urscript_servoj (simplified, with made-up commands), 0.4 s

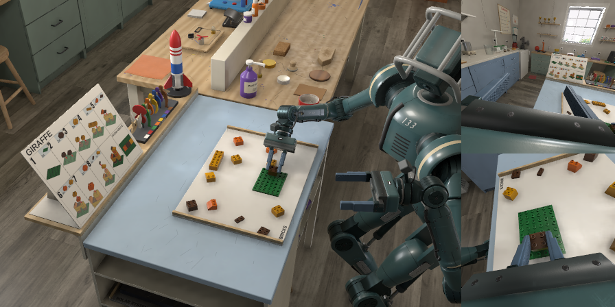R joints 21 40 -23 110 -108 69 -32, 469 -145 47, 31 66 -68, 90 -43 0, 30. L joints 8 53 43 139 -114 69 9, 412 364 397, 98 -18 -7, -19 -97 -13, 110. Torso joints 307. Base. Camera 785 1240 1221, -9 -78 -62, -99 10 2
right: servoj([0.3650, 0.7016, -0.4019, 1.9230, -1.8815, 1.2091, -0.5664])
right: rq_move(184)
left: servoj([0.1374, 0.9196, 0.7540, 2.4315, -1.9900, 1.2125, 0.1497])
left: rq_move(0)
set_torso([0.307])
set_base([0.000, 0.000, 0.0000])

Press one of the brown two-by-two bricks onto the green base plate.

right: servoj([0.3571, 0.6947, -0.4098, 1.9064, -1.8877, 1.1941, -0.5833])
right: rq_move(255)
set_base([0.000, 0.000, -0.0004])
